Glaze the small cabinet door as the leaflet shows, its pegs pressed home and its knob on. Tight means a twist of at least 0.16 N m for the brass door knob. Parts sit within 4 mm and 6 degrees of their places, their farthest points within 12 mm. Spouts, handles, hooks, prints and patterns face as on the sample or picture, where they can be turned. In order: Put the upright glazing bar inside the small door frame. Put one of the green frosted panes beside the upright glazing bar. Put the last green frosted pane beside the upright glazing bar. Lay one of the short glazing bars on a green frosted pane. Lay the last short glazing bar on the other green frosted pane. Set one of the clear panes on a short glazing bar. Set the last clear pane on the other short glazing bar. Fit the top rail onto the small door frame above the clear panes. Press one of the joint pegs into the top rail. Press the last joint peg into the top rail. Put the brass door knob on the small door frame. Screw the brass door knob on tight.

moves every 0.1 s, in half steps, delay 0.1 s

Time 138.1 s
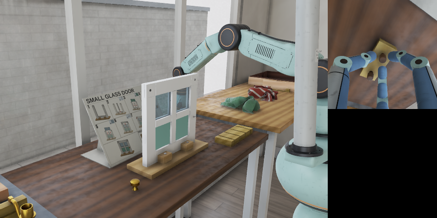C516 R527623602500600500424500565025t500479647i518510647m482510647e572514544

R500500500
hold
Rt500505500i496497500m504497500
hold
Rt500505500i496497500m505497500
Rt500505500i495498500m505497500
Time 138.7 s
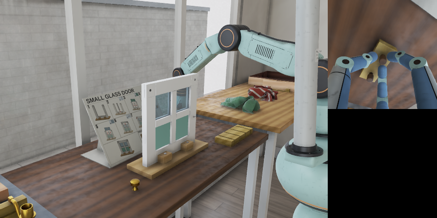C516 R527624602500600500424500565018t500483647i515508647m485508647e572515544

Rt500505500i495498500m505497500
Rt500505500i495498500m505497500
Rt500503499i496498498m505498498
Rt500508496i489493493m512494493
Rt500513492i482489488m518490487
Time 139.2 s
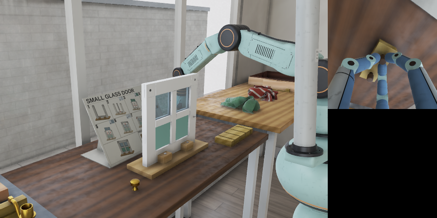C516 R527623602500600500424500565010t500487647i512507647m488507648e572515544

Rt500515491i481489487m519489486
Rm518489487
Rt500514492m518490488
hold
hold
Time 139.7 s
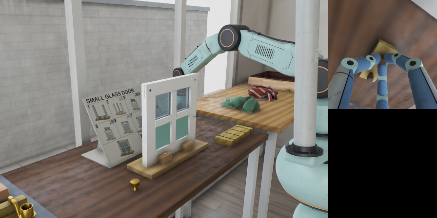C516 R527624602500600500424500565008t500488646i511506646m490506646e572515544

R500480500
R502458498
R520448486500498506500
R540448470500496514500
R562448453500494520500
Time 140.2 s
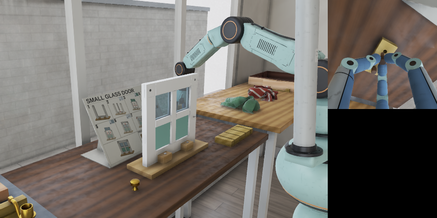C516 R531613599495600500423496563008t500488646i511506646m490506646e577501541

R575454441502494522500
R577456431506496520500
R575458425510498518500
R569460419512500514500
R561460413512502510500
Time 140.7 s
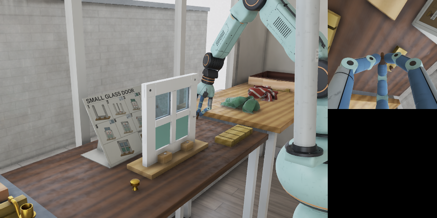C516 R550601580476597508423476560008t500488646i511506646m490506646e593473528

R545460406514506506500
R527458402514508504500
R505458400514510506500
R487462402514510508500
R477472422510508508500
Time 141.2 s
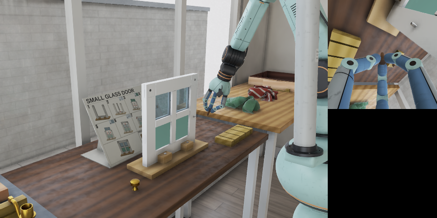C516 R555590557472593523429464561008t500488646i511506646m490506646e601459510

R470480444508506508500
R468482456506506508500
R466480456506506508500
R466482454506506508500
R464482456508506510500
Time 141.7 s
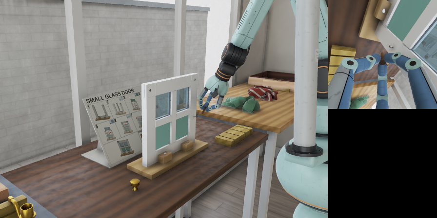C516 R547584542467589533436454562008t500488646i511506646m490506646e603454498

R462482458508504510500
R460482456508506510500
R455480440512510512500
R449476426518512514500
R445472418522512520500
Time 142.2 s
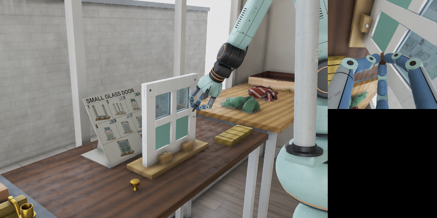C516 R535579528462581544446442561008t500488646i511506646m490506646e602452491

R443470415522510524500
R449470422522506528500
R455470428524502530500
R463472434522500532500
R467474442520498532500
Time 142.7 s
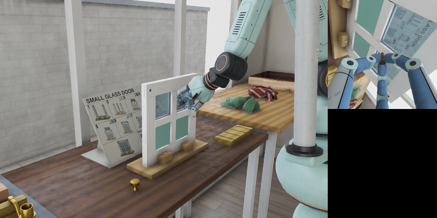C516 R520569506447556564470417547008t500488646i511506646m490506646e589456478

R468474446520494532500
R470476450520492534500
R472478454518490534500
R472480456516490534500i481490488m517490489
R472482460516490534500
